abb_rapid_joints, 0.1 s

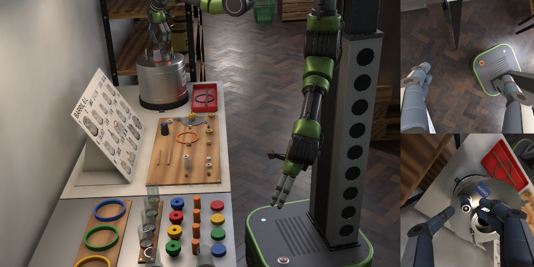R joints 38 17 84 -9 -67 -164, 502 -563 254, -5 7 -100, -61 79 8, 42, tips 0 -32 146, 12 30 147, -12 25 147. L joints 58 -5 64 15 -107 -8, 240 339 12, 21 -27 -94, -52 -84 12, 126, tips 0 75 145, 12 -74 147, -12 -74 147. Torso joints 817. Base. Camera 670 1498 868, -14 -87 -47, -98 19 -6
T_ROB_R: MoveAbsJ [37.8,17.4,84.1,-9.1,-67.3,-164.2], vmax, fine, tool0;
T_ROB_R: g_MoveTo 41.8;
T_ROB_R: Set_thumb [0.0,-31.8,145.8];
T_ROB_R: Set_index [11.5,29.8,146.7];
T_ROB_R: Set_middle [-11.5,24.6,146.6];
T_ROB_L: MoveAbsJ [58.1,-4.7,63.7,15.0,-106.9,-7.9], vmax, fine, tool0;
T_ROB_L: g_MoveTo 126.1;
T_ROB_L: Set_thumb [0.0,75.2,145.4];
T_ROB_L: Set_index [11.5,-74.1,146.5];
T_ROB_L: Set_middle [-11.5,-74.1,146.5];
Set_torso [816.7];
Set_base [0.0,0.0,0.0];

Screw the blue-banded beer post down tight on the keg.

T_ROB_R: MoveAbsJ [37.9,17.4,84.0,-8.5,-66.7,-165.4], vmax, fine, tool0;
T_ROB_R: g_MoveTo 36.5;
T_ROB_R: Set_thumb [0.0,-28.3,145.3];
T_ROB_R: Set_index [11.5,26.7,146.1];
T_ROB_R: Set_middle [-11.5,23.0,146.1];
Set_base [-0.1,-0.1,0.0];
